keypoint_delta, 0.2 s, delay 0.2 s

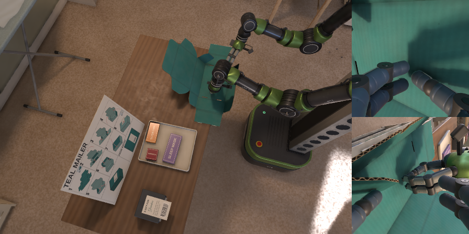R 273 1109 747, -43 50 -75, -25 -87 -43, 66, tips 0 -42 145, 12 41 147, -12 42 146. L 195 1173 669, 6 86 51, -26 50 -82, 2, tips 0 10 145, 12 -10 147, -12 -9 147. Base. Camera 1197, -1 93 37, 100 1 0

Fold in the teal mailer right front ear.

R515513473499495497501503502t500500500i500500500m500501500 L502509498496512480508489518t500523505i500500500m500500500 B500500500
